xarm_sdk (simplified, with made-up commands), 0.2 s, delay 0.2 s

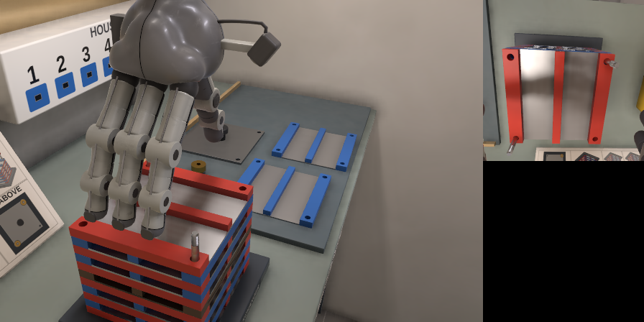R 546 242 221, -1 4 -100, -24 97 4, 152, tips 0 -101 171, 30 99 173, 0 99 173, -30 99 173. Base. Camera 270 530 462, 47 -72 -51, -82 -57 4
arm.set_servo_cartesian([546.3, 241.6, 220.7, 177.6, -0.2, -166.0])
arm.set_gripper_position(850)
arm.move_thumb(0.0, -101.3, 170.9)
arm.move_index(30.3, 99.2, 173.3)
arm.move_middle(0.0, 98.8, 172.6)
arm.move_ring(-30.3, 98.8, 173.2)
base.move(0.0, 0.0, 0.0)

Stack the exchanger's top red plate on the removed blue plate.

arm.set_servo_cartesian([546.4, 241.5, 214.3, 177.6, -0.2, -165.9])
arm.move_thumb(0.0, -101.2, 171.0)
arm.move_index(30.3, 99.7, 172.8)
arm.move_middle(0.0, 99.6, 172.9)
arm.move_ring(-30.3, 98.9, 172.9)
base.move(0.1, 0.0, 0.0)
